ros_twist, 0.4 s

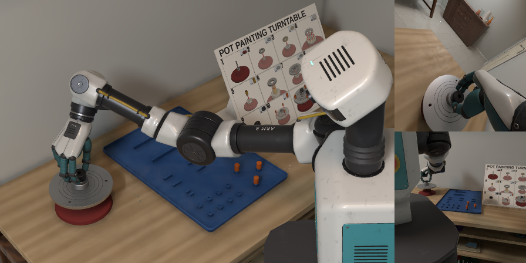R 643 -323 852, 0 0 -100, 36 93 0, 30, tips 15 24 124, 24 69 125, 7 68 125, -10 40 66, -22 39 59. Base. Camera 227 850 1930, 8 -78 -62, -99 -10 0

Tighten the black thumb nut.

twist: {linear: {x: 0.002, y: -0.001, z: 0.000}, angular: {x: 0.00, y: 0.00, z: -0.36}}
gripper: {position: 0.011}
thumb: {thumb_x: 0.004, thumb_y: 0.028, thumb_z: -0.009}
index: {index_x: -0.002, index_y: -0.014, index_z: -0.005}
middle: {middle_x: -0.002, middle_y: -0.015, middle_z: -0.006}
ring: {ring_x: 0.000, ring_y: 0.001, ring_z: -0.006}
little: {little_x: 0.001, little_y: 0.001, little_z: -0.003}
cmd_vel: {linear: {x: 0.000, y: 0.000}, angular: {z: 0.000}}
